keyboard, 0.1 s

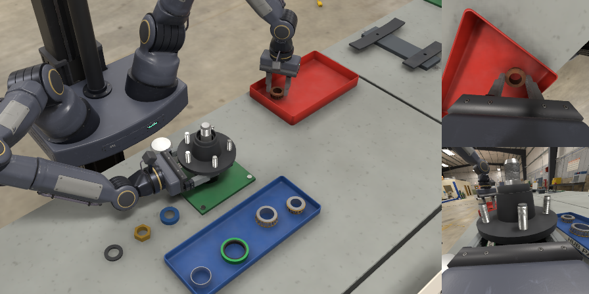R -52 920 886, 86 0 51, 51 0 -86, 100. L 165 958 1215, -1 100 0, -94 -1 33, 45. Base. Camera 994, -1 70 71, 100 1 0

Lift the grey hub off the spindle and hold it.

R> d1 x40 L> f1 z15
